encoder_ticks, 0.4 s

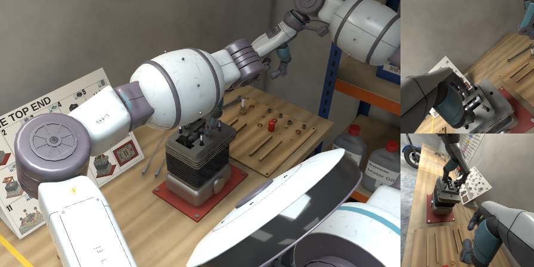R joints 22 100 26 89 128 -77 -51, 639 -587 1048, 1 0 -100, 59 81 1, 13, tips 24 34 133, 26 82 135, 9 54 93. L joints 149 -7 -91 90 78 -99 93, 629 -311 1043, -1 15 -99, -100 -3 1, 39, tips 22 -29 153, 30 -90 155, 6 -87 155. Torso joints 285. Base. Camera -30 322 1786, 55 -53 -65, -70 -71 -1
2298,3180,2342,3060,3500,1170,1462,13,24,34,133,26,82,135,9,54,93,3748,1966,1016,3069,2934,923,3109,39,22,-29,153,30,-90,155,6,-87,155,285,0,0,2048

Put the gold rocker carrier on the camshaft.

2297,3182,2342,3061,3501,1171,1463,14,24,34,133,26,83,135,9,54,93,3774,2029,1046,3115,2954,906,3083,68,21,-13,153,30,-104,154,6,-103,155,285,0,0,2048
